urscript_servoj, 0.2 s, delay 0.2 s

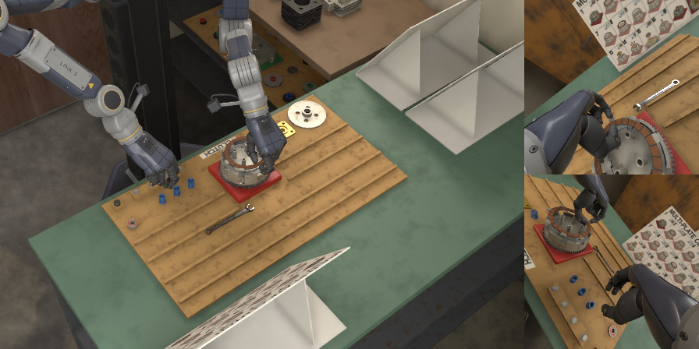R joints 64 101 -139 115 17 -17 82, 401 -246 111, -2 0 -100, 90 43 -2, 25, tips 15 27 125, 24 67 125, 6 67 125, -9 40 66, -21 39 59. L joints -38 20 6 88 -17 -74 31, 497 -28 91, -1 -8 -100, -100 4 0, 6, tips 18 -32 107, 19 -60 108, 7 -45 63, -10 -43 56, -22 -42 51. Torso joints 631. Base. Camera 1306 -699 1303, -49 42 -76, 61 79 3
servoj([1.1100, 1.7659, -2.4234, 2.0057, 0.2915, -0.2918, 1.4361]) # right
rq_move(188) # right
set_thumb([0.015, 0.027, 0.125]) # right
set_index([0.024, 0.067, 0.125]) # right
set_middle([0.006, 0.067, 0.125]) # right
set_ring([-0.009, 0.040, 0.066]) # right
set_little([-0.021, 0.039, 0.059]) # right
servoj([-0.6624, 0.3568, 0.0994, 1.5373, -0.2902, -1.2941, 0.5434]) # left
rq_move(240) # left
set_thumb([0.018, -0.032, 0.107]) # left
set_index([0.019, -0.060, 0.108]) # left
set_middle([0.007, -0.045, 0.063]) # left
set_ring([-0.010, -0.043, 0.056]) # left
set_little([-0.022, -0.042, 0.051]) # left
set_torso([0.631])
set_base([0.000, 0.000, 0.0000])

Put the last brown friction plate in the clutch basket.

servoj([1.1088, 1.7658, -2.4235, 2.0053, 0.2921, -0.2924, 1.4363]) # right
rq_move(189) # right
set_index([0.024, 0.066, 0.126]) # right
set_middle([0.006, 0.067, 0.126]) # right
set_ring([-0.009, 0.039, 0.066]) # right
servoj([-0.6598, 0.3303, 0.0983, 1.4957, -0.2939, -1.2275, 0.5632]) # left
rq_move(255) # left
set_thumb([0.018, -0.037, 0.104]) # left
set_index([0.020, -0.052, 0.104]) # left
set_little([-0.021, -0.042, 0.051]) # left
set_base([0.000, 0.000, 0.0003])
